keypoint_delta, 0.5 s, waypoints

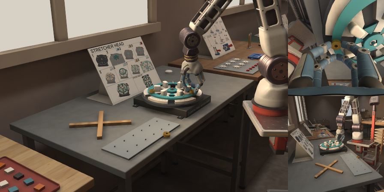R 223 489 1449, 13 97 20, -83 -1 56, 20, tips 18 -17 146, 18 19 146, -18 6 142, -18 -4 141. Base. Camera 584, -1 34 94, 100 2 0

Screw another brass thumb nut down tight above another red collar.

R494500515489500440564500445t500526487i500462479m500477486r500522486 B500500500
